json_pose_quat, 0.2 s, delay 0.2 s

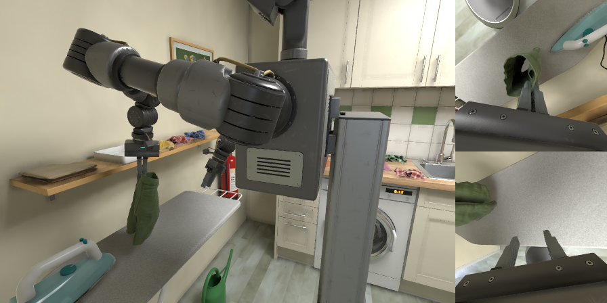R 461 -247 1052, 33 34 -88, 11 -94 -32, 51. L 551 44 1180, 14 0 -99, 71 70 10, 4. Base. Camera -75 643 1451, 42 -88 -23, -90 -43 -1
{"right": {"position": [0.461, -0.247, 1.052], "rotation": [0.171, -0.970, -0.026, -0.173], "gripper": 0.051}, "left": {"position": [0.551, 0.044, 1.180], "rotation": [0.065, 0.389, 0.918, 0.026], "gripper": 0.004}, "base": [0.000, 0.000, 0.000]}

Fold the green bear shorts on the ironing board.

{"left": {"rotation": [0.065, 0.389, 0.919, 0.026], "gripper": 0.000}}
